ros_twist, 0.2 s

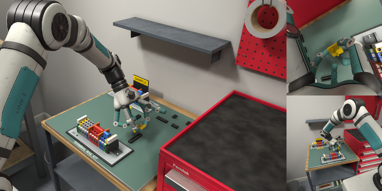R 618 52 71, -5 -62 -79, -14 78 -61, 104, tips 0 -126 122, 24 -7 148, 16 22 108, -16 22 108, -24 -7 148. Base. Camera 4 -411 650, 70 51 -50, 61 -80 3

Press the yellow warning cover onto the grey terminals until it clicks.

twist: {linear: {x: -0.043, y: -0.042, z: -0.096}, angular: {x: -0.35, y: -0.42, z: -0.49}}
gripper: {position: 0.104}
thumb: {thumb_x: 0.000, thumb_y: 0.000, thumb_z: 0.000}
index: {index_x: 0.000, index_y: 0.000, index_z: 0.000}
middle: {middle_x: 0.000, middle_y: 0.000, middle_z: 0.000}
ring: {ring_x: 0.000, ring_y: 0.000, ring_z: 0.000}
little: {little_x: 0.000, little_y: 0.000, little_z: 0.000}
cmd_vel: {linear: {x: 0.000, y: 0.000}, angular: {z: 0.00}}
